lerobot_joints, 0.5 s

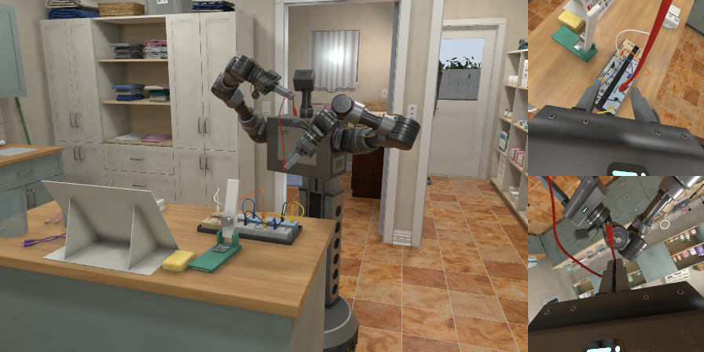R joints 129 0 -97 59 -11 61 -50, 483 190 528, -26 84 -47, -96 -17 24, 3. L joints 110 54 -76 120 -68 12 115, 519 203 281, 39 -54 -74, -80 -60 2, 54. Torso joints 725. Base. Camera 1796 1044 631, -78 -58 -25, -60 80 0
{"right_j1.pos": 129.0, "right_j2.pos": 0.1, "right_j3.pos": -96.9, "right_j4.pos": 59.3, "right_j5.pos": -11.3, "right_j6.pos": 60.6, "right_j7.pos": -50.2, "right_grip.pos": 3, "left_j1.pos": 109.6, "left_j2.pos": 53.9, "left_j3.pos": -76.0, "left_j4.pos": 120.3, "left_j5.pos": -68.3, "left_j6.pos": 12.4, "left_j7.pos": 114.9, "left_grip.pos": 49, "t1.pos": 724.8, "forward.pos": 0.0, "left.pos": 0.0, "turn_left.pos": 0.0}

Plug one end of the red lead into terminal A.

{"right_j1.pos": 129.0, "right_j2.pos": 0.1, "right_j3.pos": -96.9, "right_j4.pos": 59.3, "right_j5.pos": -11.3, "right_j6.pos": 60.5, "right_j7.pos": -50.2, "right_grip.pos": 3, "left_j1.pos": 109.6, "left_j2.pos": 54.0, "left_j3.pos": -76.0, "left_j4.pos": 120.2, "left_j5.pos": -68.3, "left_j6.pos": 12.4, "left_j7.pos": 114.8, "left_grip.pos": 0, "t1.pos": 724.8, "forward.pos": 0.0, "left.pos": 0.0, "turn_left.pos": 0.0}
